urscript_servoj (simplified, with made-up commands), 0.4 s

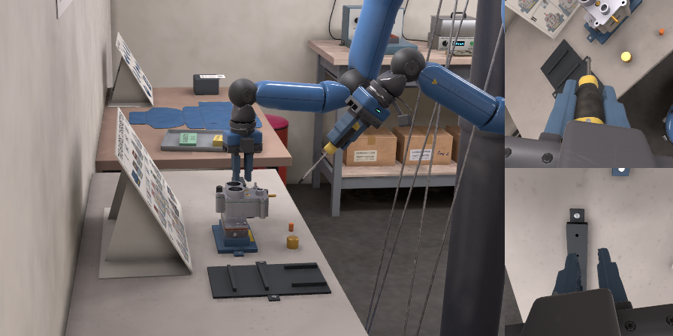R joints 7 7 90 0 -97 -91, 475 -266 104, 0 1 -100, 99 -11 0, 22. L joints -24 -20 139 1 -79 -54, 400 71 282, 58 -27 -77, -81 -28 -52, 29. Torso joints 840. Base. Camera 1352 1521 746, -43 -85 -30, -89 45 2
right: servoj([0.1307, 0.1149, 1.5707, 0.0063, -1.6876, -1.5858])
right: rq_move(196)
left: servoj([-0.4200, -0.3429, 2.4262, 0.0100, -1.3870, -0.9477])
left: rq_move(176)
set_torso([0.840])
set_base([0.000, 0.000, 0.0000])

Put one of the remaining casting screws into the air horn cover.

right: servoj([0.2790, 0.0576, 1.5313, 0.0013, -1.5905, -1.3251])
left: servoj([-0.4178, -0.3430, 2.4260, 0.0112, -1.3862, -0.9492])
left: rq_move(255)
set_base([0.000, 0.000, -0.0001])
